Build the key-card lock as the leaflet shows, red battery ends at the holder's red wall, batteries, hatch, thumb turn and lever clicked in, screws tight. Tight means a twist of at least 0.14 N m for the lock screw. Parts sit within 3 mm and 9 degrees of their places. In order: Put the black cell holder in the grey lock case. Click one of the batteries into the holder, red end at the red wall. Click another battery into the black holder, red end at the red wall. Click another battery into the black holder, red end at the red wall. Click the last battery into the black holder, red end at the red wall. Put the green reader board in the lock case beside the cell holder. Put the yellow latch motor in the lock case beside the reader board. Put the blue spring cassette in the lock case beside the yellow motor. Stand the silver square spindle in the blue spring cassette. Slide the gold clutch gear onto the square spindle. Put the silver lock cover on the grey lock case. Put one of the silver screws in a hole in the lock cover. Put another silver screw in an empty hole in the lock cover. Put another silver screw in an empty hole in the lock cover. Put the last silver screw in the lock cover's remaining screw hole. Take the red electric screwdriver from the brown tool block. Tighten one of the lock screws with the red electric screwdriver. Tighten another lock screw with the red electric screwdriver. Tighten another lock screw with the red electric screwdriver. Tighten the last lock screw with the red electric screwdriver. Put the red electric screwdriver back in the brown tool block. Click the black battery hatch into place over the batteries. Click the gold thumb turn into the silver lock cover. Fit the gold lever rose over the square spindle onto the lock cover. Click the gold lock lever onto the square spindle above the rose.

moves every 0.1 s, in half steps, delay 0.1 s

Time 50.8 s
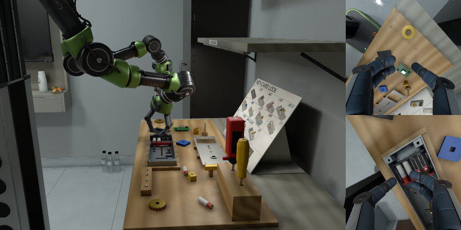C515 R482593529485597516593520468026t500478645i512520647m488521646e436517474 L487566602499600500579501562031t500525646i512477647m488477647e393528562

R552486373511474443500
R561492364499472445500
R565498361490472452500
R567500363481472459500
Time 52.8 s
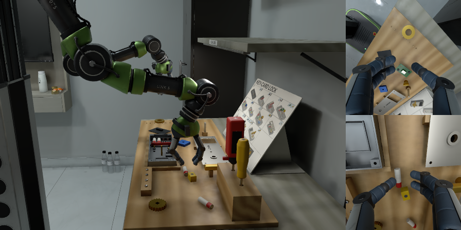C515 R510600471510599501599490509028t500477645i512522647m488522647e441517459 L487566601499600500579501562031t500525646i512477647m488477647e393528562

R482498496506522485500
hold
hold
hold
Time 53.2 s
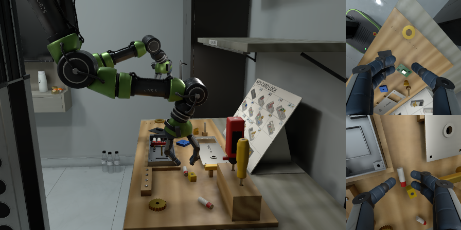C515 R507599470519598502598481497029t500477645i512522647m488522647e431522456 L487566601499600500579501562031t500525646i512477647m488477647e393528562

hold
hold
R500512500496500516500
R502524500495500528500
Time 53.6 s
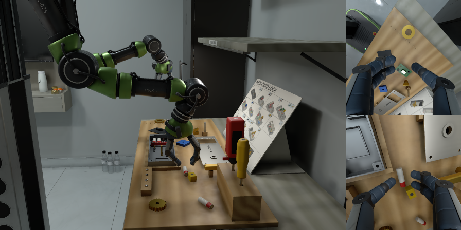C515 R508600470519598502598481497029t500476645i512522647m488522647e431522456 L487566601499600500579501562031t500525646i512477647m488477647e394528562

R502530500495500526500
R500530500
R498522500
R498512500500500502500
